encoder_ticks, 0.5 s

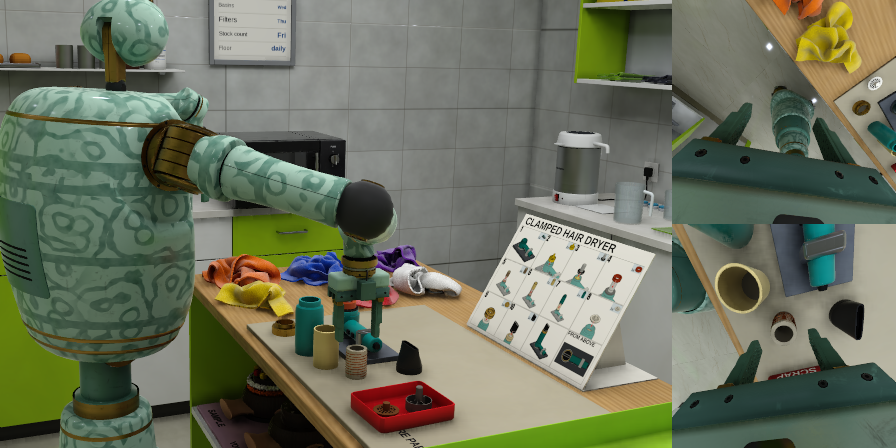R joints 70 68 -91 117 -135 89 -45, 366 -323 101, 0 -1 -100, 94 -34 0, 66. L joints 106 63 -97 123 134 -111 111, 376 270 287, -1 0 -100, 26 -96 0, 86. Torso joints 424. Base. Camera -750 -1437 647, 67 71 -21, 73 -68 3
2845,2820,1017,3378,513,3061,1539,66,3256,2761,948,3448,3567,788,3314,86,424,0,0,2048

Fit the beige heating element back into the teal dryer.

2785,2785,1005,3318,499,2992,1558,66,3256,2760,948,3448,3567,788,3314,86,424,0,0,2048
